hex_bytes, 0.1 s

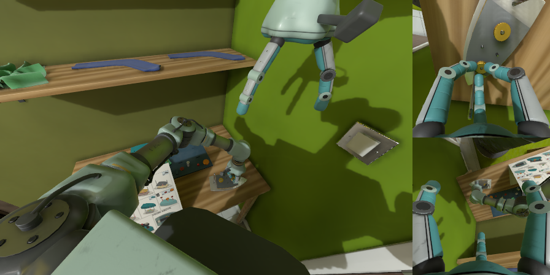R 130 128 251, 0 100 0, -91 0 42, 142, tips 0 -82 147, 71 41 147, -71 41 147. L 152 694 393, 0 100 0, -88 0 47, 17, tips 0 15 147, 15 -8 148, -13 -13 149. Base. Camera 746, 0 70 72, 100 0 0

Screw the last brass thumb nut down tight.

8008008008008008000008008008008008008008008008007F87FD7F9804801526E708008008008008008008038147F3800800800
